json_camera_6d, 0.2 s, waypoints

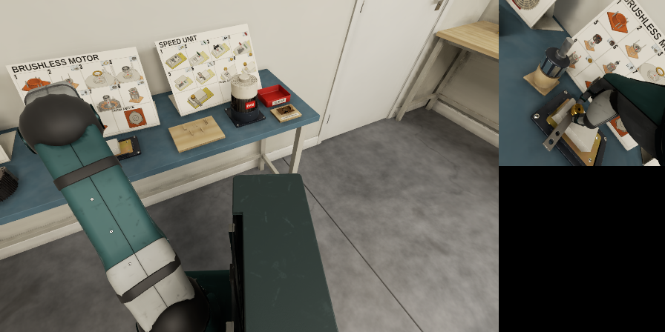R -556 -77 845, -1 66 75, -61 -60 52, 8, tips 11 31 125, 19 63 126, 7 45 69. Base. Head -92 48. Camera 641, 0 -67 -74
{"arm": {"position": [-0.556, -0.077, 0.845], "rotation": [-0.793, 0.452, -0.409, -0.609, -0.600, 0.518], "gripper": 0.008, "thumb": [0.011, 0.031, 0.125], "index": [0.019, 0.063, 0.126], "middle": [0.007, 0.045, 0.069]}, "base": [0.000, 0.000, 0.000], "head": [-1.607, 0.836]}

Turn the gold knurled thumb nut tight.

{"arm": {"position": [-0.556, -0.077, 0.845], "rotation": [-0.792, 0.451, -0.413, -0.611, -0.599, 0.518], "gripper": 0.010, "thumb": [0.016, 0.027, 0.124], "index": [0.014, 0.067, 0.125], "middle": [0.007, 0.045, 0.068]}, "base": [0.000, 0.000, 0.000], "head": [-1.605, 0.837]}
